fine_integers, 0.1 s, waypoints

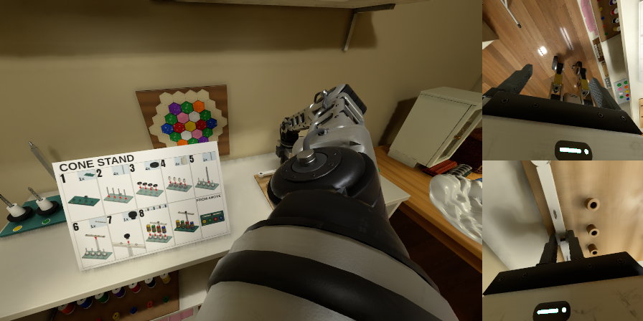R 161 -737 39, 0 0 -100, -66 75 0, 21. L 341 146 310, 0 0 -100, 0 -100 0, 110. Base. Head -66 35. Camera 76 -80 535, 33 -74 -58, -91 -41 0
16120,-73743,3868,11124,-29364,32,2093,34061,14599,30992,-31409,1,9,11000,0,0,0,-11483,6193

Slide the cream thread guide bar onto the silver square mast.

16147,-72636,10397,11287,-29216,56,0,34045,14550,31051,-31411,3,9,11000,-34,12,-7,-11463,6189
